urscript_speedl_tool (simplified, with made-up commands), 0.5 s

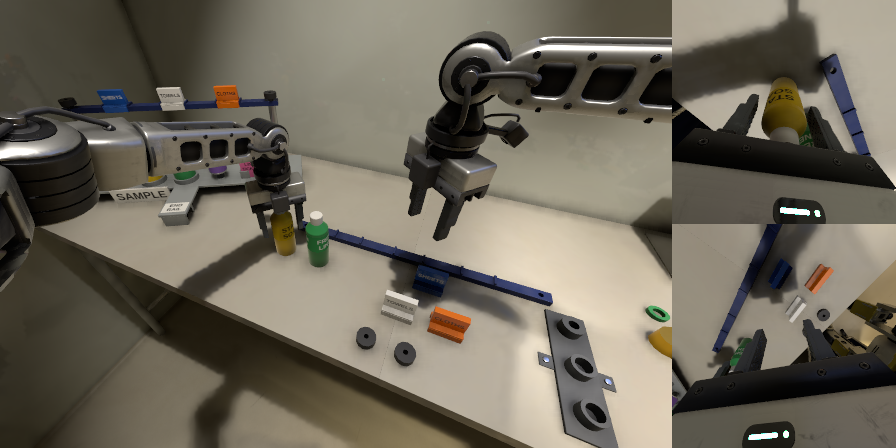R 144 275 316, 0 100 0, 41 1 -91, 52. L -121 411 446, 0 100 0, 93 0 37, 68. Base. Head 0 42. Camera 486, 0 67 74, 100 0 0

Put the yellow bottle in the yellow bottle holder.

right: speedl(in_tool([0.000, 0.000, 0.000, 0.00, 0.00, 0.00]), a=5)
right: rq_move(134)
left: speedl(in_tool([0.000, 0.000, 0.000, 0.02, 0.01, 0.00]), a=5)
left: rq_move(118)
set_base([0.000, 0.000, 0.000])
set_head([0.00, 0.00])
